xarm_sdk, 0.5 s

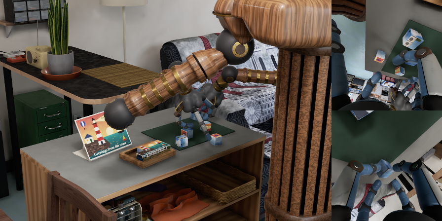R 780 -56 61, 60 22 -77, 75 18 64, 49, tips 0 -35 179, 35 0 179, 0 34 178, -35 0 178. L 487 124 114, 7 -42 -90, 26 88 -39, 46, tips 0 33 163, 144 0 160, 0 -33 163, -146 0 157. Base. Camera -1192 1175 857, 84 -44 -33, -47 -88 0
right.set_servo_cartesian([780.2, -56.2, 60.8, 140.4, -3.4, 106.5])
right.set_gripper_position(215)
right.move_thumb(0.0, -34.8, 178.5)
right.move_index(34.9, 0.3, 178.5)
right.move_middle(-0.2, 34.2, 178.2)
right.move_ring(-35.4, -0.2, 178.3)
left.set_servo_cartesian([487.4, 123.7, 114.0, -156.4, 10.2, 167.9])
left.set_gripper_position(199)
left.move_thumb(0.0, 32.8, 162.9)
left.move_index(143.6, -0.1, 159.8)
left.move_middle(0.4, -32.6, 162.8)
left.move_ring(-145.8, -0.1, 157.5)
base.move(0.0, 0.0, 0.0)

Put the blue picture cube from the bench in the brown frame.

right.set_servo_cartesian([780.3, -56.8, 96.9, 144.9, -21.0, 95.8])
right.set_gripper_position(216)
right.move_thumb(0.0, -34.9, 178.5)
right.move_index(35.1, 0.3, 178.5)
right.move_middle(-0.2, 34.7, 178.3)
right.move_ring(-35.0, -0.2, 178.2)
left.set_servo_cartesian([484.3, 55.3, 74.2, -173.5, 0.0, 180.4])
left.set_gripper_position(202)
left.move_thumb(0.0, 33.2, 162.9)
left.move_index(146.9, -0.1, 156.5)
left.move_middle(0.4, -32.7, 162.8)
left.move_ring(-146.3, -0.1, 157.1)
